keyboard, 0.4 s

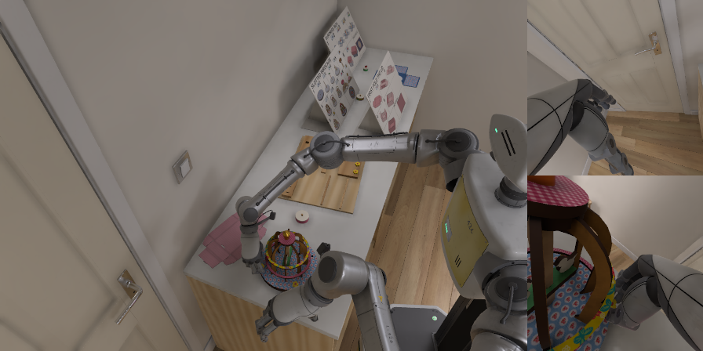R -103 1259 738, 15 99 -1, -12 1 -99, 16, tips 16 33 134, 26 66 135, 7 65 136, -11 46 63. L -7 896 376, 0 100 0, 98 0 22, 104, tips 9 10 133, 25 -112 135, 6 -113 135, -11 -113 131. Base. Camera 1310, -5 73 69, 100 7 0

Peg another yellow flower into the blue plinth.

R> d2 f3 w1 x15
